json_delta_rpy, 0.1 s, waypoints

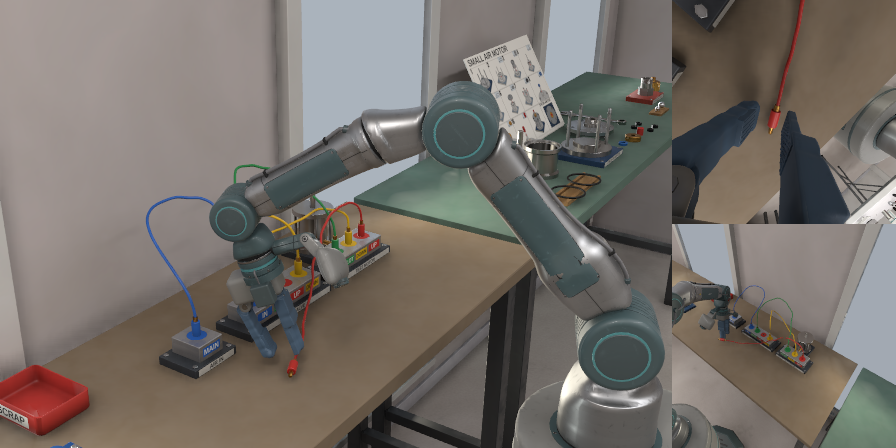R 542 13 895, -33 -4 -94, -94 -10 34, 32. Camera 169 1268 1664, 21 -90 -39, -97 -23 0

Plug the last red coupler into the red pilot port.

{"arm": {"position": {"x": -1.0, "y": -0.6, "z": -7.1}, "rotation": {"roll": 0.1, "pitch": -0.2, "yaw": -0.4}, "grip": 0.23}}
